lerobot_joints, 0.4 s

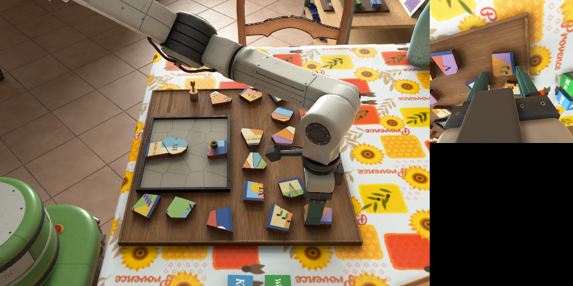R joints -8 52 59 51 -43 -87 -30, 885 -200 46, -1 0 -100, -6 -100 0, 63. Torso joints 491. Base. Camera 730 -780 759, -5 74 -68, 100 3 -4
{"j1.pos": -8.4, "j2.pos": 52.0, "j3.pos": 58.6, "j4.pos": 51.4, "j5.pos": -42.5, "j6.pos": -86.6, "j7.pos": -30.2, "grip.pos": 67, "t1.pos": 490.8, "forward.pos": 0.0, "left.pos": 0.0, "turn_left.pos": 0.0}

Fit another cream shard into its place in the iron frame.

{"j1.pos": -7.2, "j2.pos": 52.0, "j3.pos": 58.2, "j4.pos": 49.6, "j5.pos": -42.4, "j6.pos": -85.5, "j7.pos": -30.0, "grip.pos": 67, "t1.pos": 490.8, "forward.pos": 0.0, "left.pos": 0.0, "turn_left.pos": 0.0}
